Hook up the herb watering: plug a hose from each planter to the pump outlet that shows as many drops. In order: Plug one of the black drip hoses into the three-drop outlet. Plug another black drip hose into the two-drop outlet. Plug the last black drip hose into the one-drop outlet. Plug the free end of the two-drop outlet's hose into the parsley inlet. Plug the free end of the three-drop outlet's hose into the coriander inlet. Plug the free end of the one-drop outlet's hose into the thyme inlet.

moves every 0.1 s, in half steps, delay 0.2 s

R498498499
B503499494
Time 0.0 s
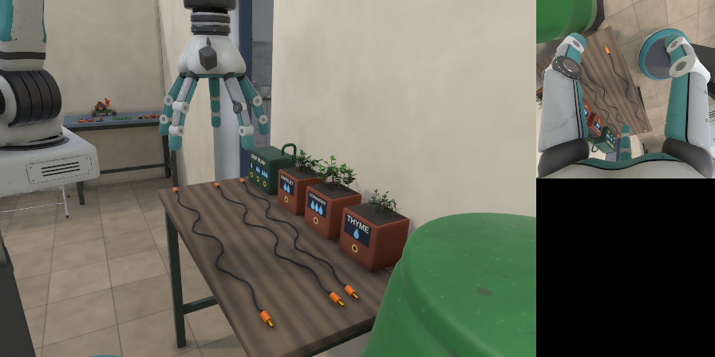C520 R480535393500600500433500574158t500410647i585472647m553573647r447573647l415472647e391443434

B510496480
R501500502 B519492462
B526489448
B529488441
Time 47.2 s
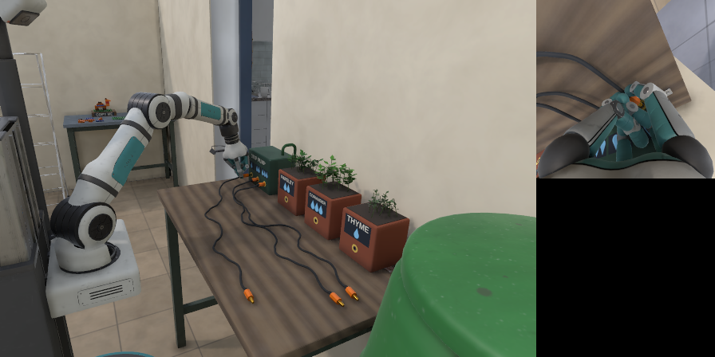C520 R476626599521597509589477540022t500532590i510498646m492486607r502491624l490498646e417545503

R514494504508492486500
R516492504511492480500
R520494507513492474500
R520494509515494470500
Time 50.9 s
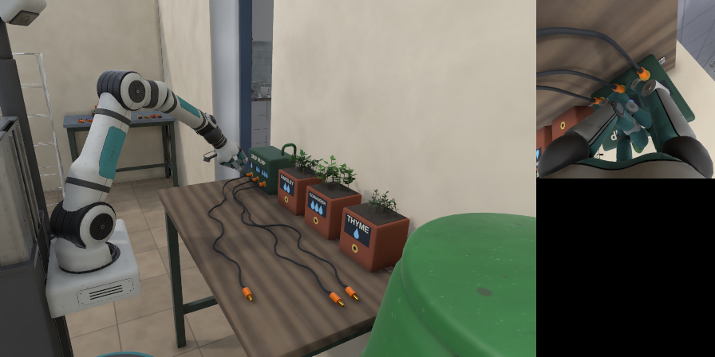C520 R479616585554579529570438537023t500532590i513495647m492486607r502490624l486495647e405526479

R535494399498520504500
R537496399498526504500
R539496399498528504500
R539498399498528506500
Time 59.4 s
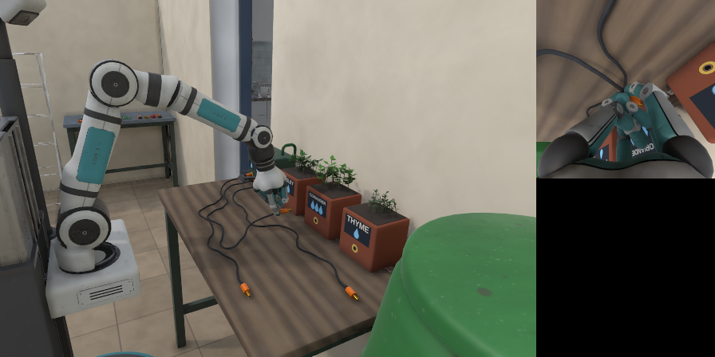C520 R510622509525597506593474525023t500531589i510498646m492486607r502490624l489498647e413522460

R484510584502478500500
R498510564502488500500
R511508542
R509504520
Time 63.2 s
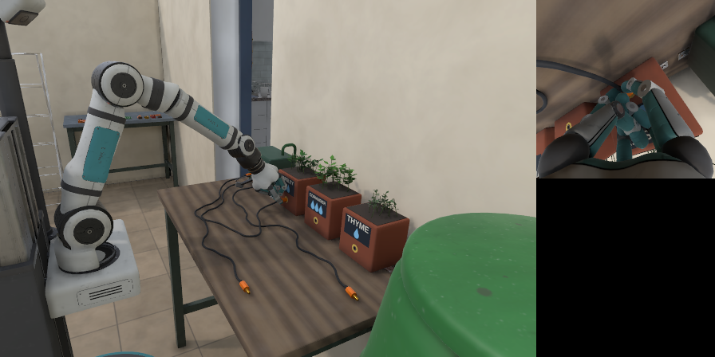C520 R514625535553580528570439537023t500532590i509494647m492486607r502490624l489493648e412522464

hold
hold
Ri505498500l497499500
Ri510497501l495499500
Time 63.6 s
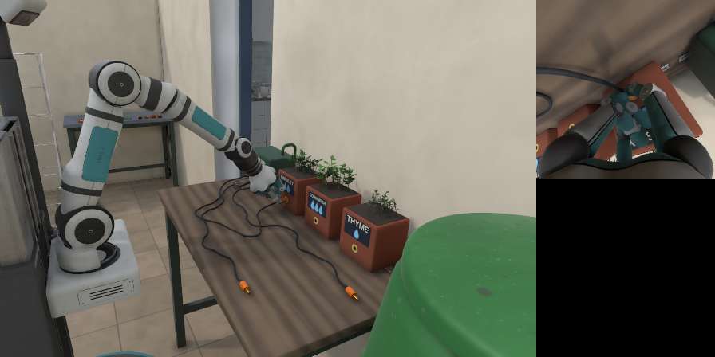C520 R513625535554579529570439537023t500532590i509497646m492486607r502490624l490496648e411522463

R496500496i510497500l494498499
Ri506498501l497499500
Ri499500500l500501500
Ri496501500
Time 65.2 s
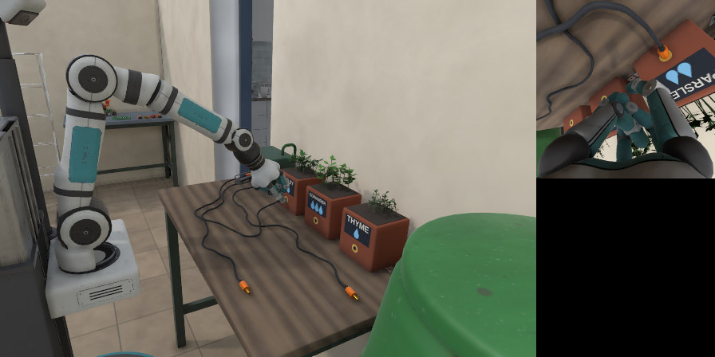C520 R518614509556581519577441524023t500532590i514495646m492486607r502490624l486496647e402519453

R528498429498538506500
R528498431498538506500
R528498433498538506500
R528498435500538506500
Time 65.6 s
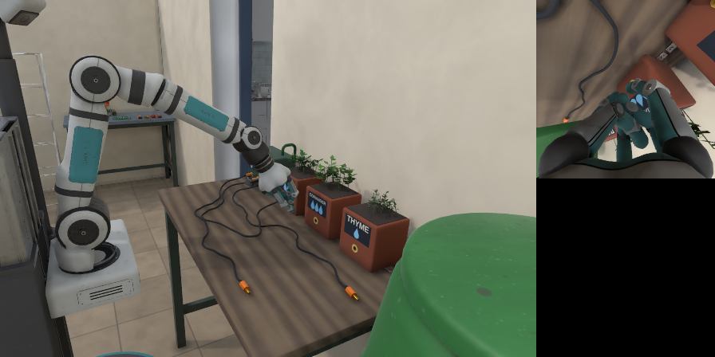C520 R524614493555584502584445501023t500531589i514495646m492486607r502490624l486496647e406519453

R528498435500538506500
R526498435500538504500
R526500435502538504500
R526500437502538506500
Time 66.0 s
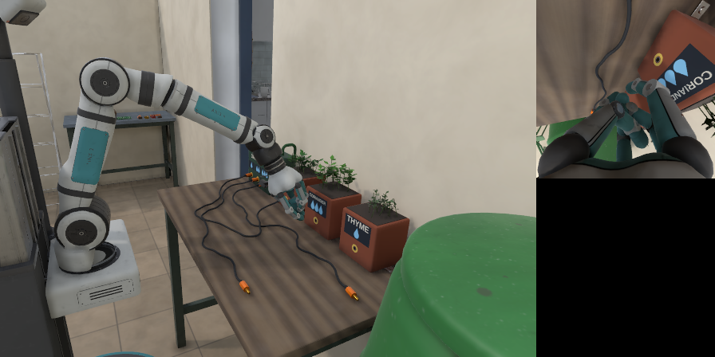C520 R530614478549586487583449477023t500532590i514495646m492486607r503490624l486496647e411521454

R528498437502536506500
R528498437502536504500
R526500435502538504500
R526500433502538504500
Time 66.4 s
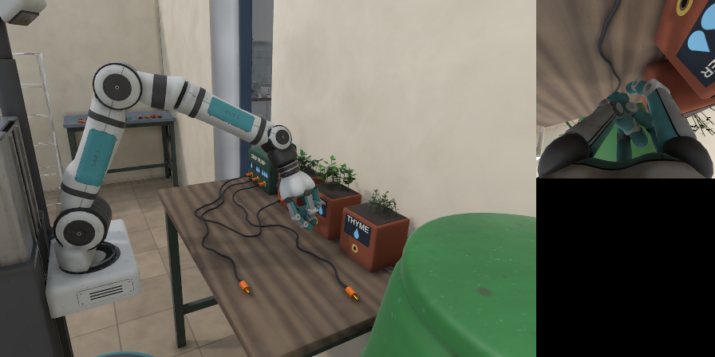C520 R536614465540588476576453454023t500532589i514495646m492486607r503490624l486496647e419523454

R528500433504538504500
R530502433504536504500
R530504431504536504500
R530504427504538504500
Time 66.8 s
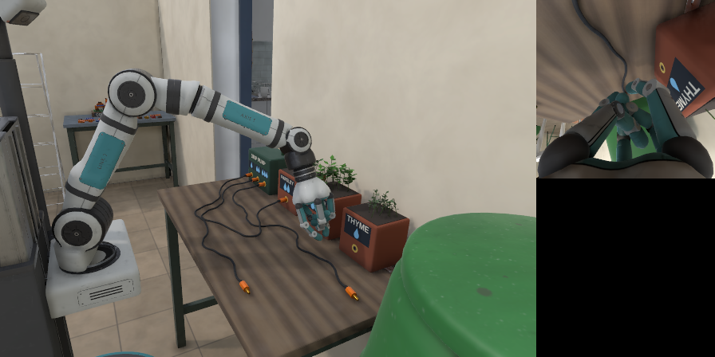C520 R542615450529590469561457433023t500532590i514495646m492486607r503490624l486496647e429527453

R530504423504538502500
R532508421504536502500
R532512423504532502500
R524518441504522500500
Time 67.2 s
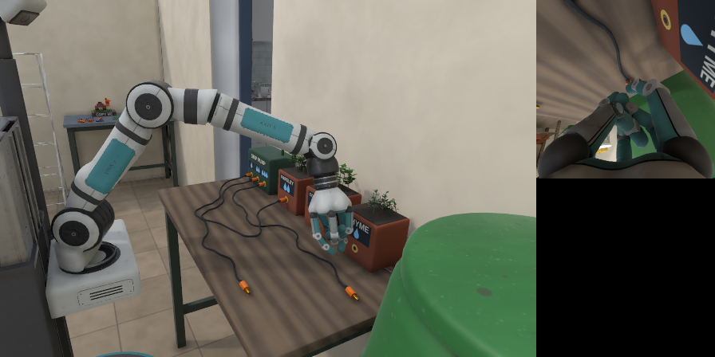C520 R549616434517592465541461418023t500532590i514495646m492486607r503490624l486496647e440534449

R515520460502510500500
R507512480
hold
hold
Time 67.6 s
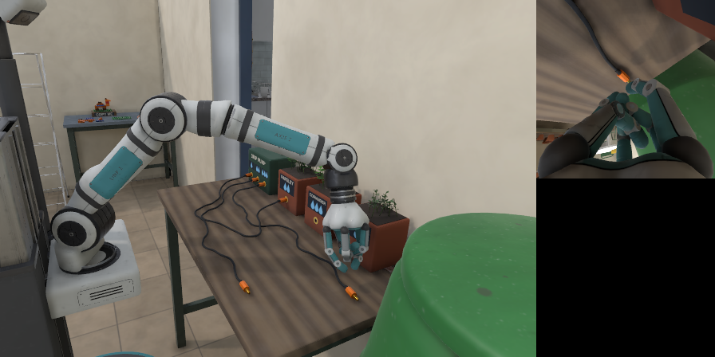C520 R553621424513593466533463413023t500532590i514495646m492486607r503490624l486496647e446539446

hold
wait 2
R498498502
hold
hold
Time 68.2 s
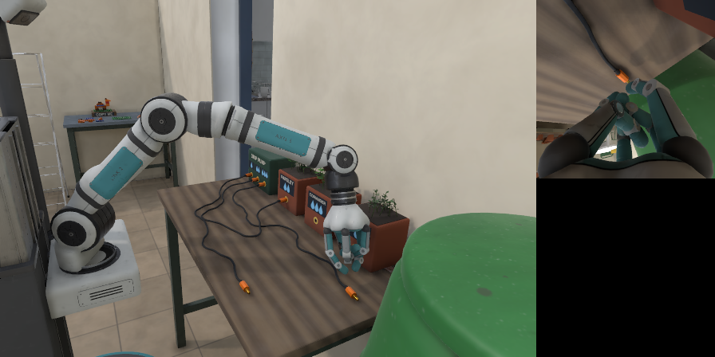C520 R553620424513593465533463413023t500532590i514495646m492486607r503490624l486496647e446539446

R498496500
hold
R496502500
R494526500506502502500
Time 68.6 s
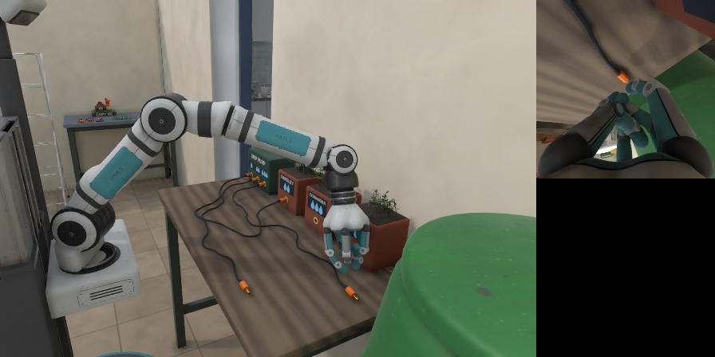C520 R553620424513593465533463413023t500532590i514495646m492486607r503490624l486496647e446539446

R492548500512502504500
R494552498514500504500
R498544498512500502500
R498530498
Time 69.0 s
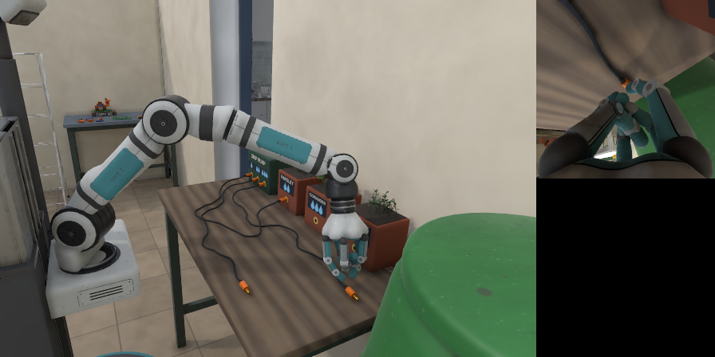C520 R552629425510595472533470411023t500532590i514495646m492486607r503490624l486496647e448540444

R498520500
R498508500500500500500
R498502500
Rl499498500
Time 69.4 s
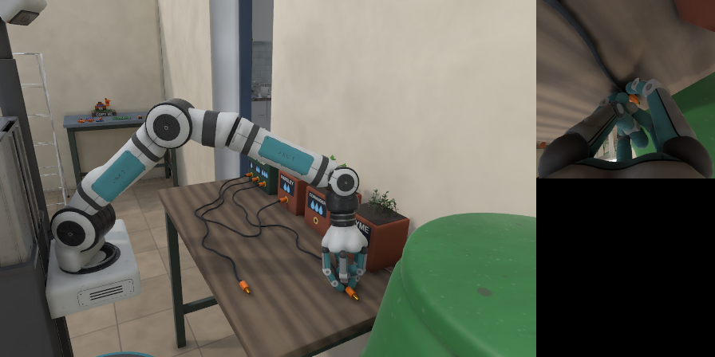C520 R552634425510596474533472410023t500532589i514496646m492486607r503490624l487496647e449542444

Ri499500501
Ri488504496l510502496
Ri488504496l515503494
Ri486504494
Ri484503491
hold
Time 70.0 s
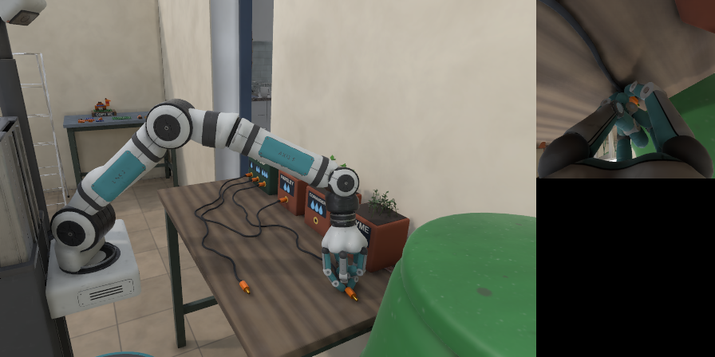C520 R552634425510596474533472410023t500532590i510498646m492486607r503490624l490497646e449542444

hold
hold
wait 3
R496474504
R492452512500496500500
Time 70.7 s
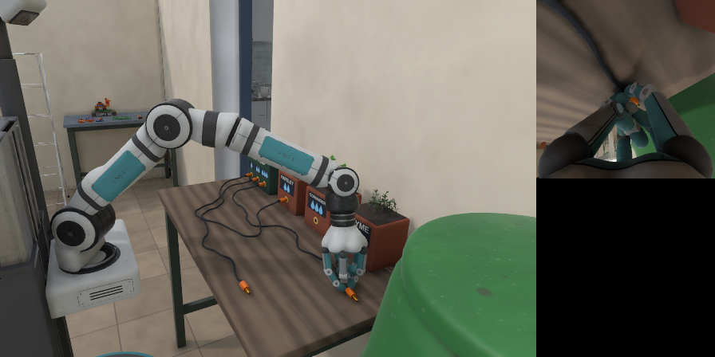C520 R552634425510596474533472410023t500532590i509499646m492486607r503490624l490498646e449542444

R485446528500482500500
R479456539500470500500
R479468547500464500500
R477478547500464500500
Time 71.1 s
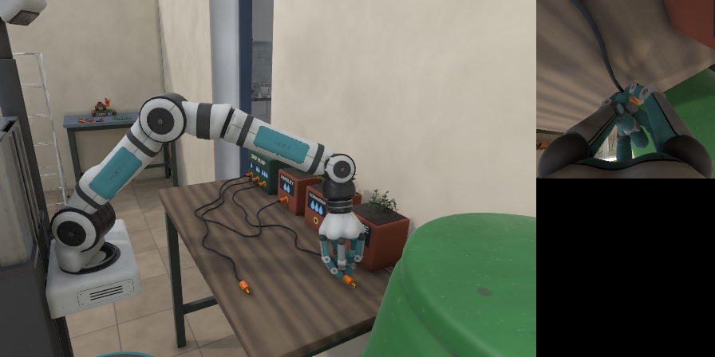C520 R550625429512596475541472413023t500531589i508499646m492486607r503490624l489498647e446538445

R477486547500462502500
R477490545502462502500
R479494543502464500500
R479494543502464500500
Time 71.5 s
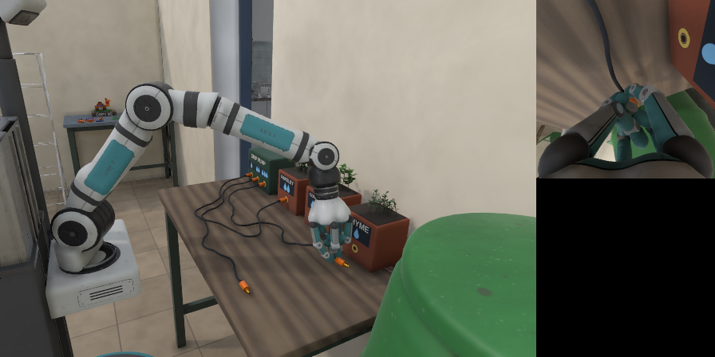C520 R545621440518596480566473430023t500532590i508499646m492486607r503490624l489498647e436531448

R479496543500464500500
R479496541500462500500
R479496541502462500500
R479496539502464502500
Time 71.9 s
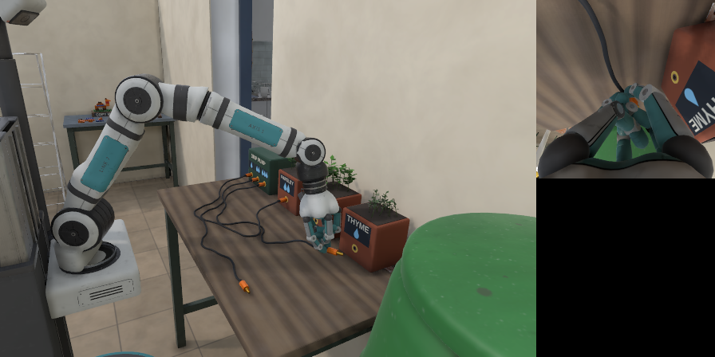C520 R541621450523596486583473451023t500531589i508499646m492486607r503490624l489498647e430528450

R481498542500464500500
R481500542500464500500
R481498540502464500500
R479500539502462502500
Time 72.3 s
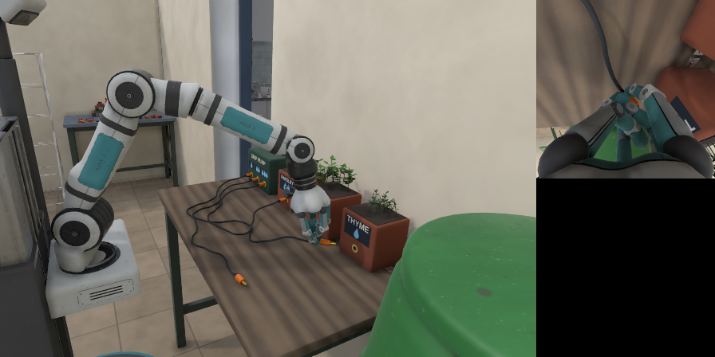C520 R537620460526596493593473475023t500532590i508499646m492486607r503490624l489498647e426526451

R479502541500462502500
R479502543500464500500
R479502543502464500500
R479504545502462500500
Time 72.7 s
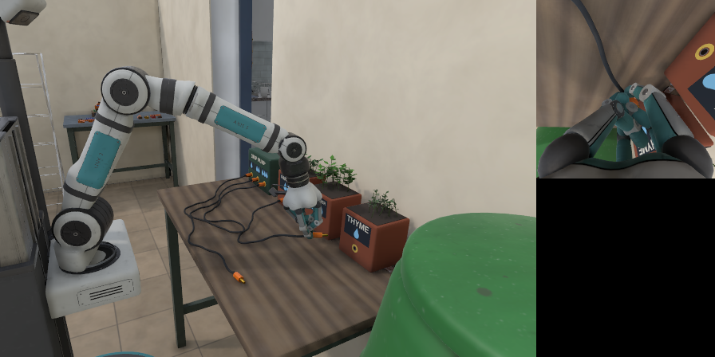C520 R533621469526596500596474502023t500532589i508499646m492486607r503490624l489498647e422525452

R481506546500462500500
R481506550500464500500
R483510554500466500500
R489512556500468500500
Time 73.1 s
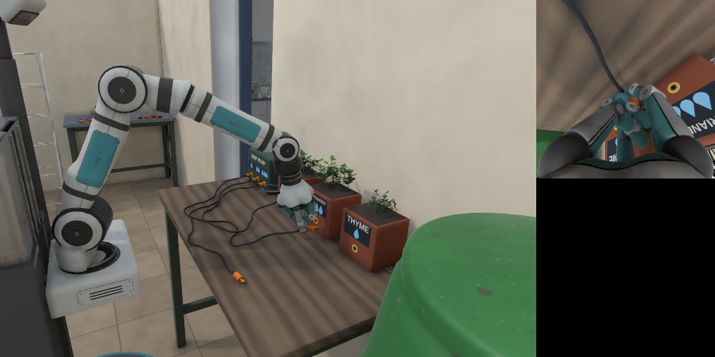C520 R529622478525596507593474526023t500532590i508499646m492486607r503490624l489498647e421524453

R501512548502480502500
R513508536
R512506518
R504500504500500498500
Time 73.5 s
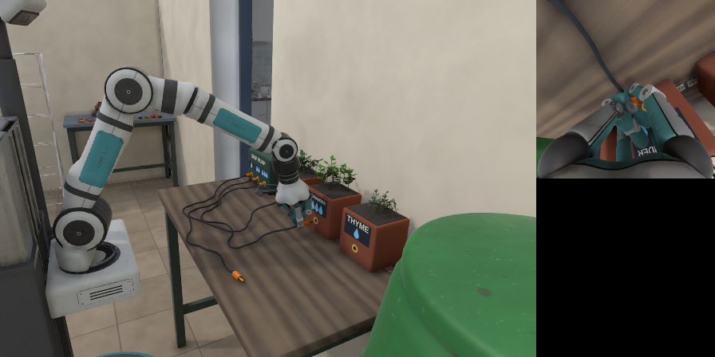C520 R528625489523597511587474543023t500532590i508499646m492486607r503490624l489498647e423525455

hold
hold
hold
hold
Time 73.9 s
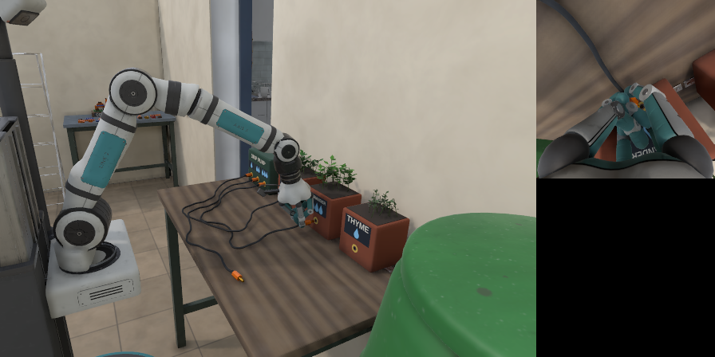C520 R529626491524596511587474543023t500532590i508499646m492486607r503490624l489498647e424526456

hold
R498500498
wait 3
R504498500498494504500
R508496502496490508500
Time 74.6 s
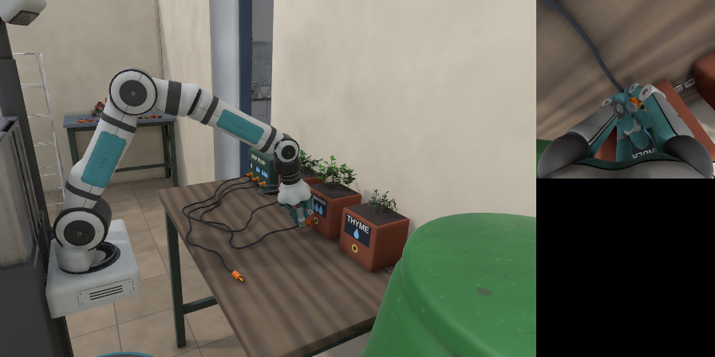C520 R529626491524596511587474543023t500531589i508499646m492486607r503490624l489498647e424526456

R512496504498492506500
R512498504
R510498504500500500500
R510496506
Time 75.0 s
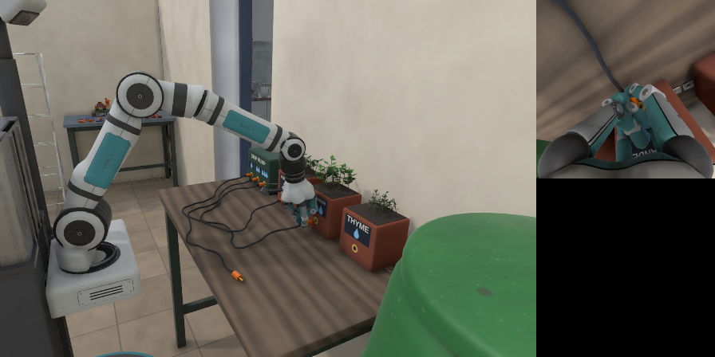C520 R531626492519598511585478547023t500532590i508499646m492486607r503490624l489498647e428528458

R512494506504502492500
R514494506508502482500
R516492506513502476500
R520492509515502474500
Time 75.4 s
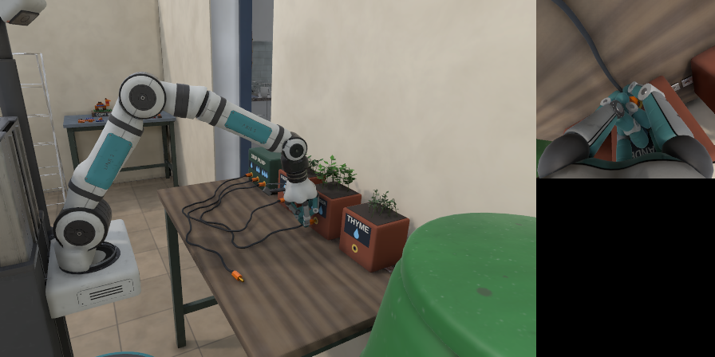C520 R534625493524596513584472546023t500532589i508495646m492486607r503490624l489494648e428528458

R520494511517502470500
R524492511517502466500
R528490513517500466500
R532488513515500470500
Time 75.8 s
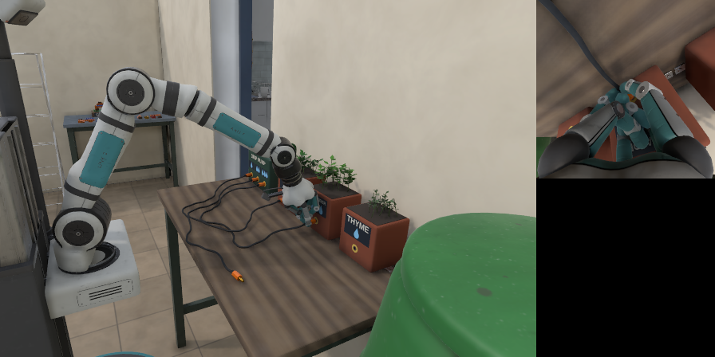C520 R536624495542588523578452541023t500532590i507488646m492486607r503490624l488487648e422525455

R528492509511502480500
hold
R522496507502500492500
hold
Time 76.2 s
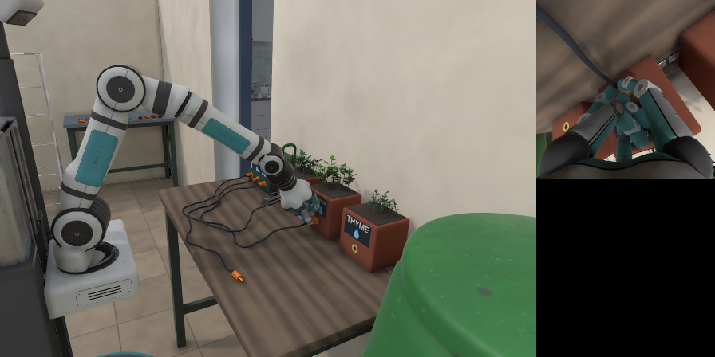C520 R538623496552581528572441537023t500532590i507484647m492486607r503489623l489483648e420524454

hold
R508504500
R492510492
R484510488
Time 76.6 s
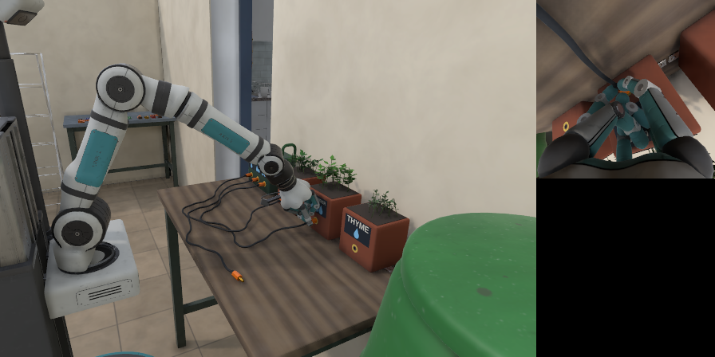C520 R537623496552580528571441537023t500532589i507486647m492486607r503490624l489485648e419523454

R482506488i486509491l513508492
R488502492i486503491l512502493
R492500494i486499492l511498494
Ri487498493l510497495
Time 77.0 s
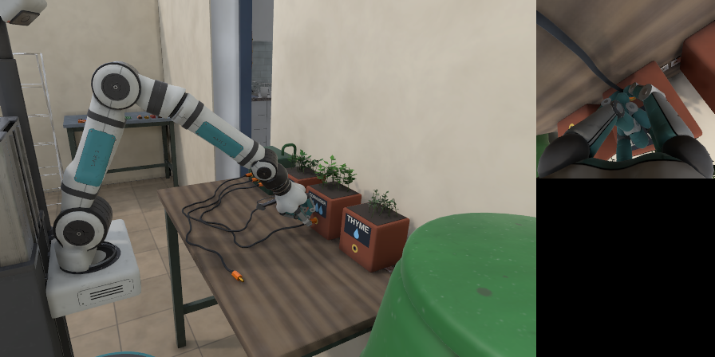C520 R535625494554579528570439537023t500532590i508499646m492486607r503489623l489497647e417522453

hold
Ri503499499l497499500
Ri510497501l495499500
Ri510498501l494499500
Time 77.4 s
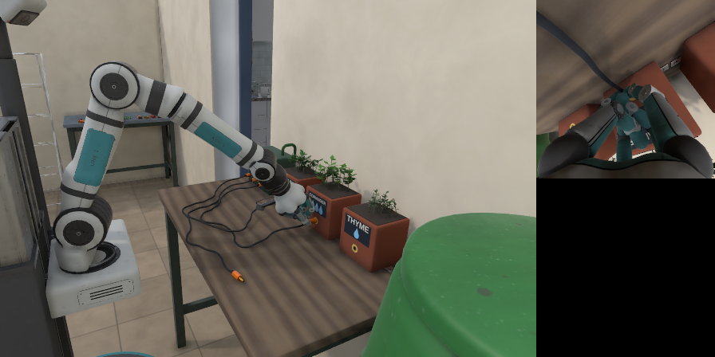C520 R534625494554579529570439537023t500532589i507499645m492486607r503490624l490497647e416522453

Ri510497501
Ri503499500l500500501
Ri499499501l502500500
Ri497500501
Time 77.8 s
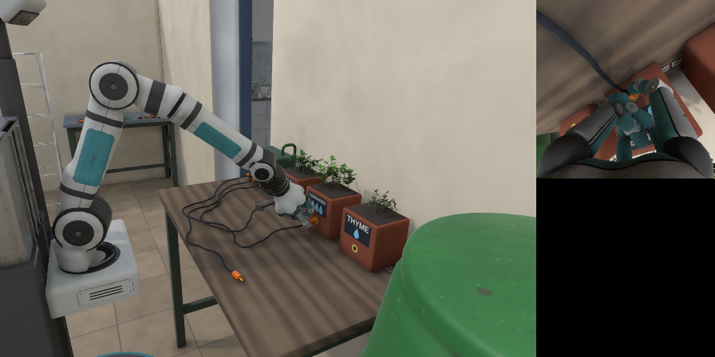C520 R534625493554579528570439537023t500532590i517496645m492486607r503489624l485496647e416522453

Ri497500501
hold
hold
R488476490
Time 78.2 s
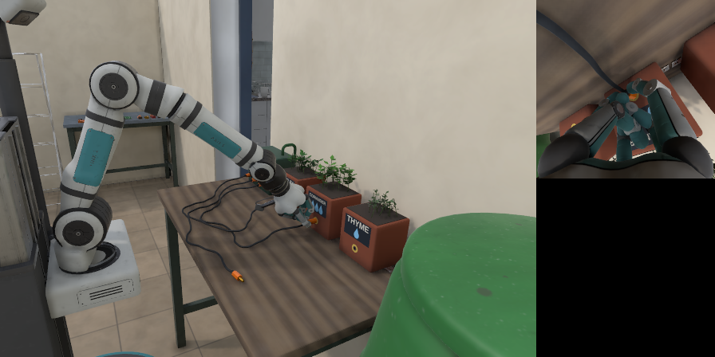C520 R534625493554579528570439537023t500532589i514496647m492486607r503490624l486496647e416522453

R475452477
R463446457500506500500
R457456443500516502500
R460472441498526504500
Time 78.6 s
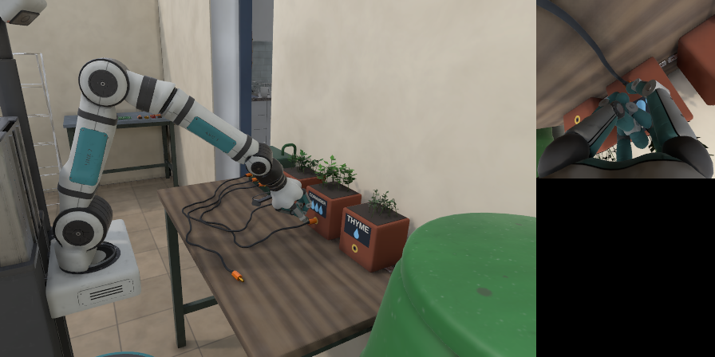C520 R529618489555579528570439536023t500532590i514496647m492486607r503489624l487496647e408520450

R463486443498532506500
R469494445498536508500
R471498447498538508500
R473498451498538506500
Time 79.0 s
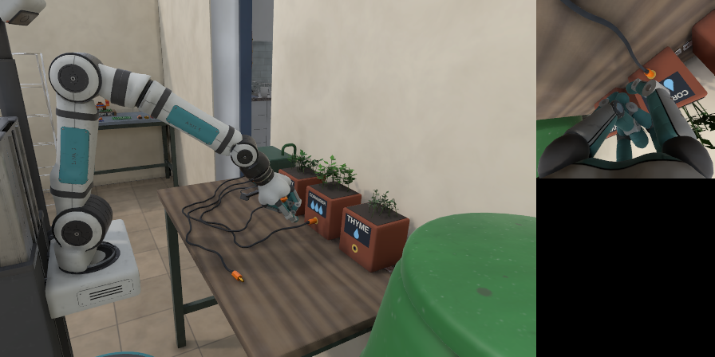C520 R521614476556581514579442520023t500532589i514496647m492486607r503489624l487496647e397518447

R473500451500538506500
R475498453500538506500
R475498453500538508500
R475498455500538508500
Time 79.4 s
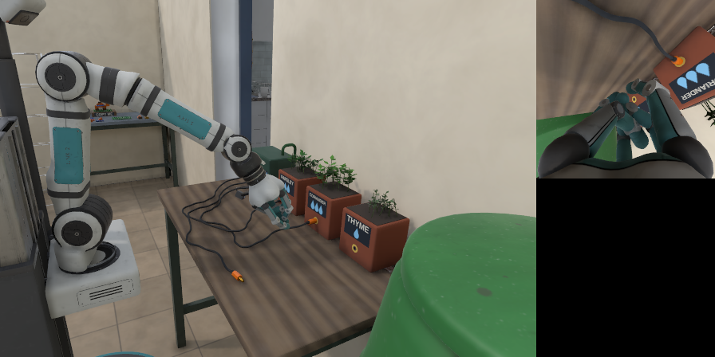C520 R516614465554584498584446497023t500532589i514496647m492486607r503489624l487496647e392517446

R477500455500538506500
R477500455502538506500
R475500455502538506500
R475500455502536506500
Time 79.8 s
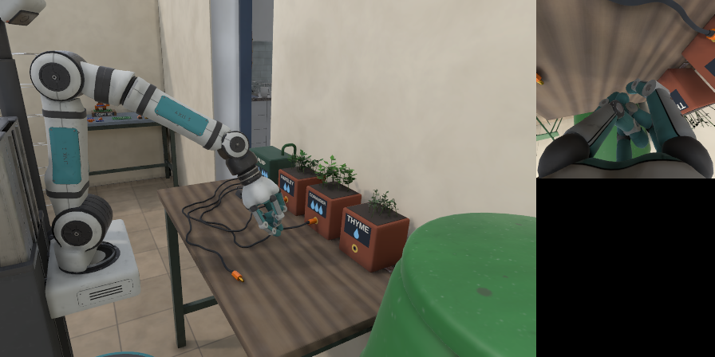C520 R510614455548587485582450473023t500532590i514496647m492486607r503489623l487496647e390517446

R477500455502536506500
R477500453504538506500
R477500453504538506500
R475502453504536504500
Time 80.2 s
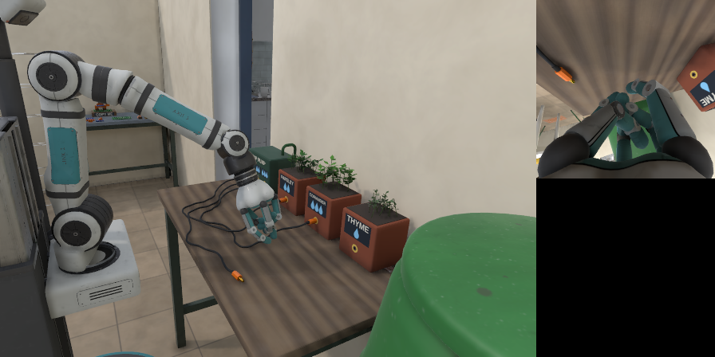C520 R505614445538589475574454450023t500532589i514496647m492486607r503489624l487496647e390517446

R473502451504536504500
R473504449504538506500
R473504447504538504500
R473508445504536504500
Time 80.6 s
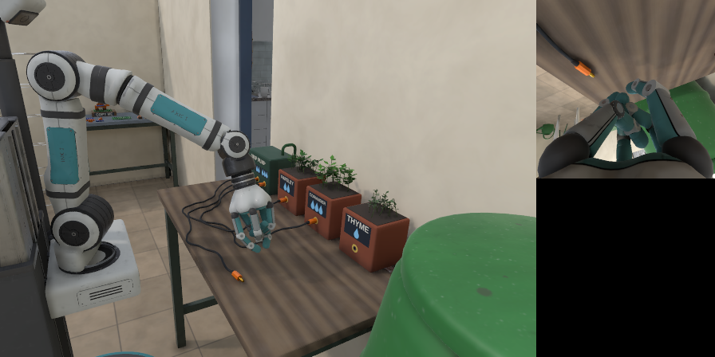C520 R499615435527591469558459430023t500532590i514496647m492486607r503489623l487496647e390517446

R471512445504534504500
R477520455504526502500
R483524468502516502500
R490516482
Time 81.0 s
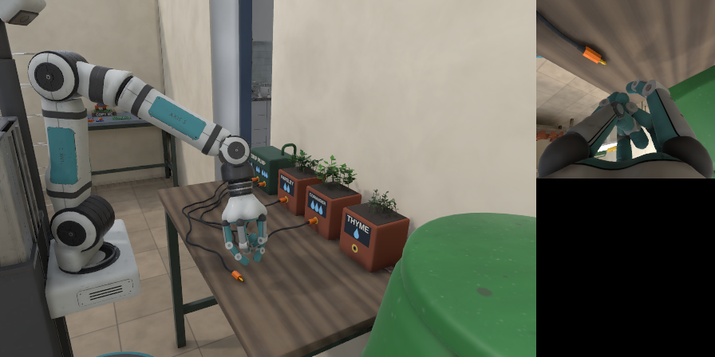C520 R494618424517593466540462417023t500532589i514496647m492486607r503489624l487496647e391517445

hold
hold
hold
hold
hold
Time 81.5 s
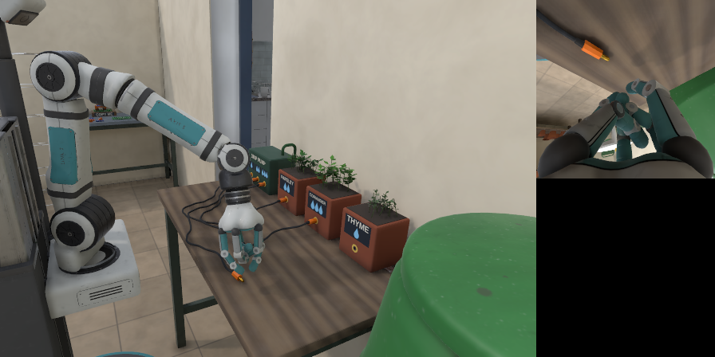C520 R492620421515593466538463416023t500532589i514496647m492486607r503489624l487496647e392517445

hold
R500500500
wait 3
R496482506
R490466516500496500500
R475472537500486498500
R465490555500476500500
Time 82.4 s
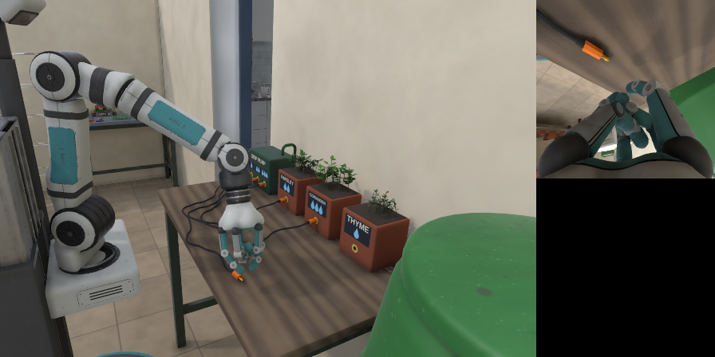C520 R492618422515593466539463416023t500532590i514496647m492486607r503489623l487496647e389517445

R460504559500474500500
R467514553502476500500
R477520535502482500500
R488524518500490500500
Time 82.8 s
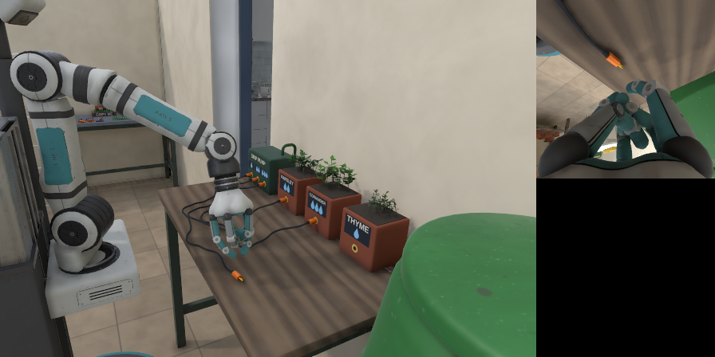C520 R486616432521593468550462422023t500532589i514496647m492486607r503489624l487496647e380518445

R496516508
R498506502
hold
hold
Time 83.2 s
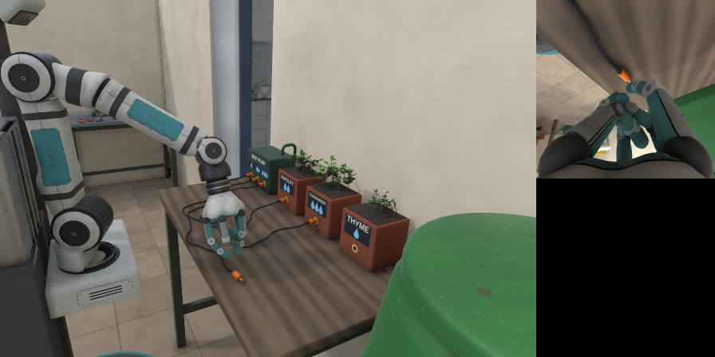C520 R483620438524592470557462427023t500532590i514496647m492486607r503489623l487496647e377518444

R502526498508498506500
R502554496514496510500
R502558494512498510500
R500544496508500506500
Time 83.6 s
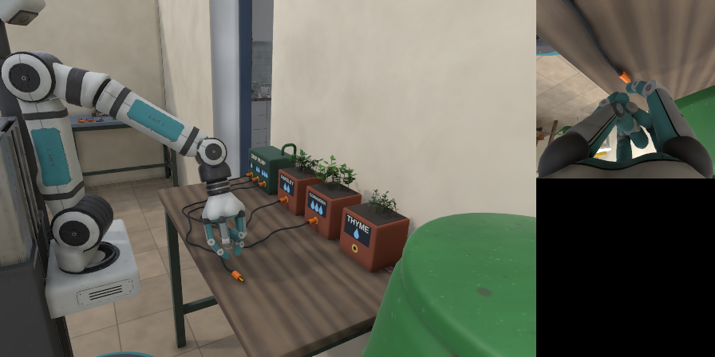C520 R482624438521594474558466426023t500532589i514496647m492486607r503489624l487496647e381518445

R500530500506500504500
R500520500
R500510498
hold
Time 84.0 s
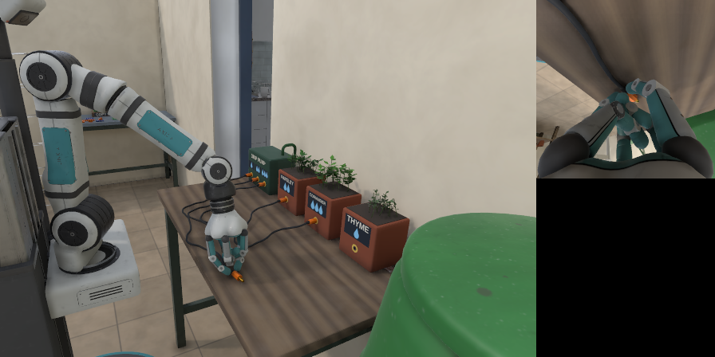C520 R483633438516596479560473425023t500532589i514496647m492486607r503489623l487496647e387517445

Ri500499500
Ri501498500l499499501
Ri501497501l498498501
Ri501496501l498498502
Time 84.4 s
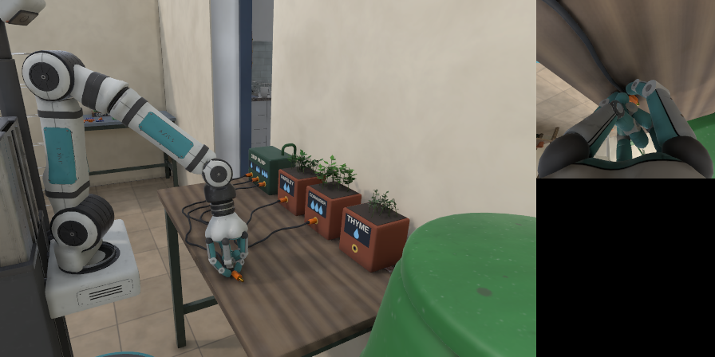C520 R483634438517596479560473425023t500532589i513496646m492486607r503489623l487496646e387517445

Ri486502495l514503494
Ri487502496l514504495
Ri490503497l511503496
Ri492501497l510501495
